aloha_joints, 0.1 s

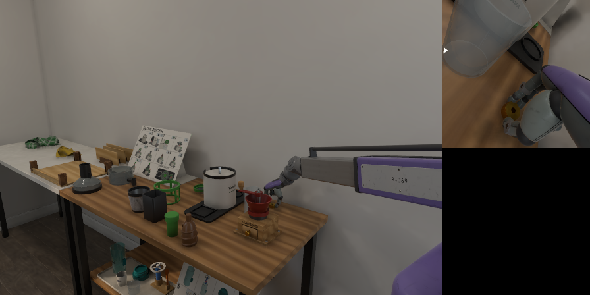R joints 22 76 309 27 -46 -53, 865 -260 15, 2 -7 -100, 96 26 0, 21, tips 15 28 122, 24 64 123, 7 63 122, -8 29 71, -16 30 62. Torso joints 693. Base. Camera -45 641 596, 80 -55 -25, -57 -82 -1
[0.390, 1.319, 0.309, 0.471, -0.802, -0.920, 0.22, 0.015, 0.028, 0.122, 0.024, 0.064, 0.123, 0.007, 0.063, 0.122, -0.008, 0.029, 0.071, -0.016, 0.030, 0.062, 0.693, 0.000, 0.000, 0.000]

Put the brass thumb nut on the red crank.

[0.391, 1.324, 0.308, 0.471, -0.809, -0.923, 0.07, 0.017, 0.043, 0.117, 0.023, 0.055, 0.121, 0.006, 0.058, 0.120, -0.008, 0.028, 0.067, -0.016, 0.030, 0.060, 0.693, 0.000, 0.000, 0.000]
